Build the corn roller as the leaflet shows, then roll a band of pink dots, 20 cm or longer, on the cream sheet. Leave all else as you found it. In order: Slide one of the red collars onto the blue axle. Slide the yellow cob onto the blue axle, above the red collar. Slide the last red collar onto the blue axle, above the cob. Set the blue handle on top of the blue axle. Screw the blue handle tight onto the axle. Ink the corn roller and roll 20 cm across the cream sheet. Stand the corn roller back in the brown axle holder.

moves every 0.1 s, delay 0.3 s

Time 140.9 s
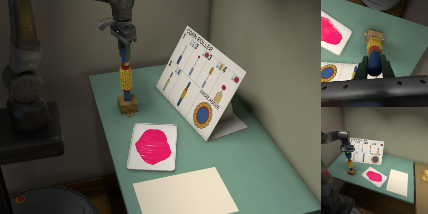C537 R471724632501600500461500592026e395620604

R499500500500557501500
R499500500500556501500
R499500500500556501500
R499500499500556501500
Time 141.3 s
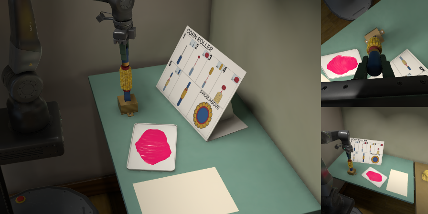C537 R471724632501600500532500595026e395620604

R499500500500556501500
R499500500500556500500
R499500500500556500500
R499500499501556500500
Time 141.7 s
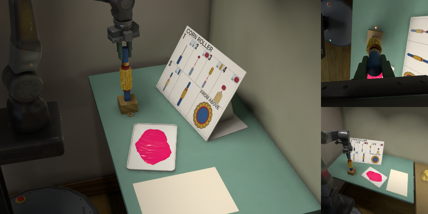C537 R471724632500600500592500539026e395620604

R500500499501556500500
R500500500500552500511
R500500500500532500500
R499500500500512500500
